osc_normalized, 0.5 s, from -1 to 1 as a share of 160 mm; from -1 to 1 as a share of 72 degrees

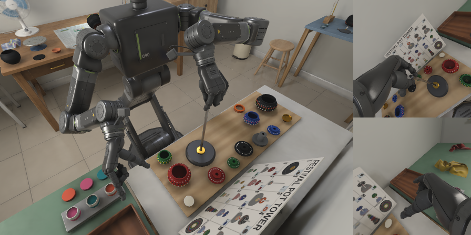R 476 -339 993, 69 28 -67, 38 -93 0, 68, tips 15 -9 124, 15 103 125, 6 44 74, -10 40 66, -21 39 59. L 439 -25 1086, 0 1 -100, -98 18 0, 0, tips 6 -39 124, 24 -53 125, 7 -45 69, -10 -41 62, -22 -41 56. Base. Camera 742 -383 1515, -55 41 -73, 61 79 -1

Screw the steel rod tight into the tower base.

[0.004, 0.000, -0.002, 0.000, 0.000, 0.000, -0.41, 0.000, 0.000, 0.000, 0.000, 0.000, 0.000, 0.000, 0.000, 0.000, 0.000, 0.000, 0.000, 0.000, 0.000, 0.000, 0.003, 0.001, -0.001, 0.000, 0.000, 0.000, 0.91, 0.074, 0.024, -0.007, -0.071, -0.022, -0.001, 0.000, 0.000, 0.000, 0.000, 0.000, 0.000, 0.000, 0.000, 0.000, 0.000, 0.000, 0.000]
